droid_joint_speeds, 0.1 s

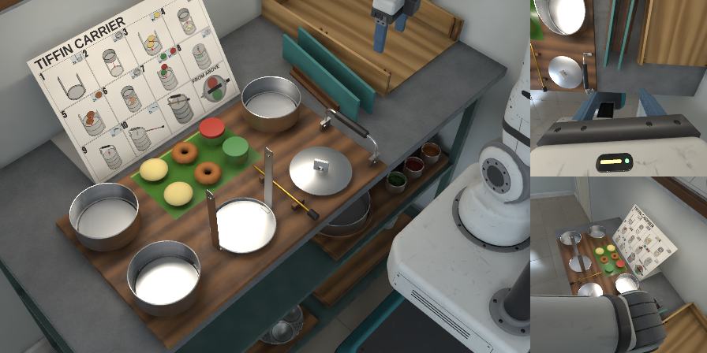R joints 16 4 120 0 56 -23, 437 -110 252, 0 -1 -100, 13 -99 1, 74. Torso joints 504. Base. Camera -125 806 1105, 44 -43 -79, -70 -71 0

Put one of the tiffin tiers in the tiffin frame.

[-0.60, -0.16, 0.24, 0.00, -0.06, 0.09, 0.65, 0.000, 0.000, 0.000, 0.00]
